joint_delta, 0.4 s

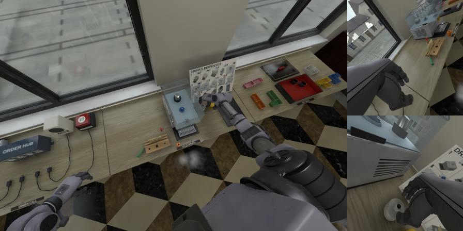R joints 4 34 69 58 -44 -39, 452 -512 77, 0 0 -100, 97 25 0, 42, tips 15 18 124, 23 75 125, 5 75 125, -11 40 66, -27 38 59. L joints -19 59 118 70 -53 -28, 389 389 248, 0 0 -100, -71 71 0, 31, tips 15 -24 124, 22 -69 126, 5 -69 125, -13 -70 122, -33 -70 110. Torso joints 613. Base. Camera 208 -33 942, 32 -22 -92, -57 -82 0

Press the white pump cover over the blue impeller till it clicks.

R542478411528512420487t500506500i500491500m500493500r500500500l500501500 L499501500500501500499t500500500i500501500r500500500l500500500 B500500500
